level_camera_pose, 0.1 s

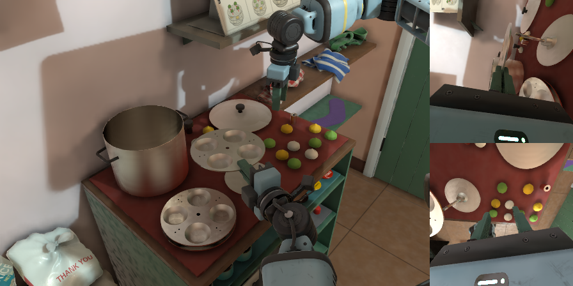R 158 520 869, 0 100 0, 44 0 90, 48. L 41 540 619, -40 6 91, 1 100 -6, 3. Base. Camera 699, -3 60 80, 100 4 0
R539630467500600500544500590048 L510635405460506591501600494003 B500500500

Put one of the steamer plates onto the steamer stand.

L520633412450504587501600496000
